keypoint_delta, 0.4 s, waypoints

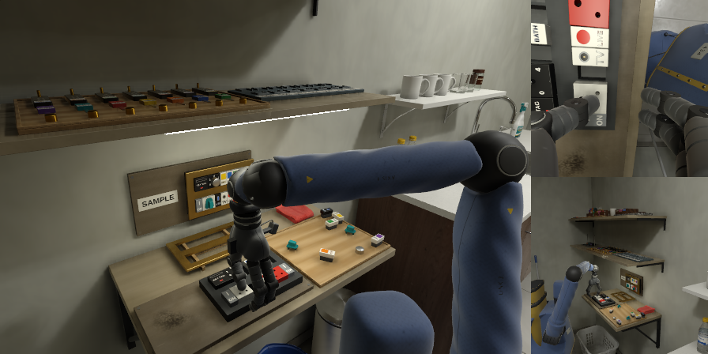R -24 529 589, 4 100 -6, 60 -7 -80, 51, tips 0 -37 176, 15 36 178, -15 37 178. Base. Camera 602, 1 38 93, 100 -2 0

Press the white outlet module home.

R501517499498500503504499496t500499501i500500500m500499500 B500501500
